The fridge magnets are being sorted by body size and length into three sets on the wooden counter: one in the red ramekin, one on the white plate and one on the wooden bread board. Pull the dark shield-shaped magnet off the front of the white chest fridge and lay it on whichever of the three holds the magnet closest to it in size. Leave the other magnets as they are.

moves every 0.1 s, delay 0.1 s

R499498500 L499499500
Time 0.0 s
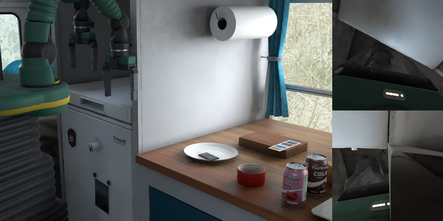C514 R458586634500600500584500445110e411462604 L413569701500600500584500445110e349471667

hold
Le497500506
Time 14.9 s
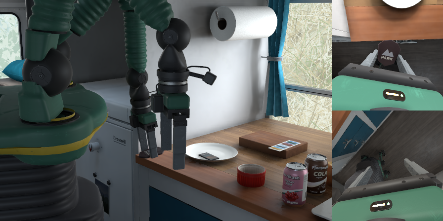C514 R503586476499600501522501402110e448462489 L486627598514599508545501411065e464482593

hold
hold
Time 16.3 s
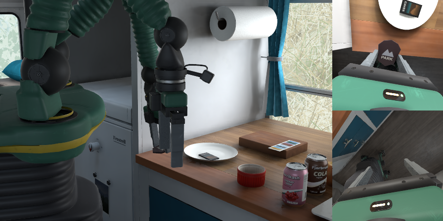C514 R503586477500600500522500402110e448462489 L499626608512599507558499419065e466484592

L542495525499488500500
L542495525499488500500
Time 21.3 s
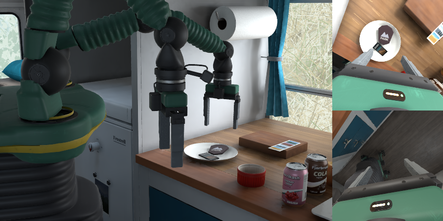C514 R503586477500600500522500402110e448462489 L549610623500600500591500458096e483512593

hold
hold
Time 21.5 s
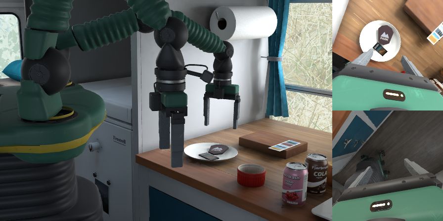C514 R503586477500600500522500402110e448462489 L549610623500600500591500458096e483512593

done
